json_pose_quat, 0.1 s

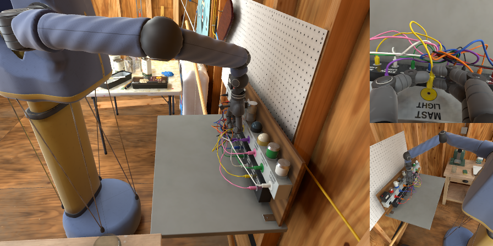R 865 35 167, 4 3 -100, -38 92 1, 4, tips 0 -15 158, 15 10 160, -15 14 161. Base. Camera 874 -969 837, -21 81 -54, 97 26 1
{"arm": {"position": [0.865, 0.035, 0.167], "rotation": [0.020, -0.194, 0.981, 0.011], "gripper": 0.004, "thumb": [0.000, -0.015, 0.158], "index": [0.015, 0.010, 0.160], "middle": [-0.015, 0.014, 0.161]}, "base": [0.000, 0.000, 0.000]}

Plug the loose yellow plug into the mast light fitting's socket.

{"arm": {"position": [0.875, 0.038, 0.169], "rotation": [0.021, -0.207, 0.978, 0.007], "gripper": 0.000, "thumb": [0.000, -0.001, 0.150], "index": [0.015, -0.003, 0.153], "middle": [-0.015, 0.000, 0.153]}}
